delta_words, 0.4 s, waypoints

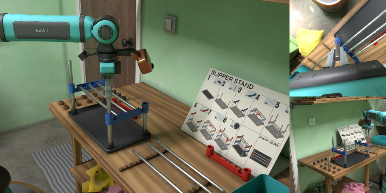R -119 420 945, 0 100 0, -10 0 100, 15. Base. Camera 671, 1 41 91, 100 -2 0

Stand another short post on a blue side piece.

R down 1 tipaway 0 open 23
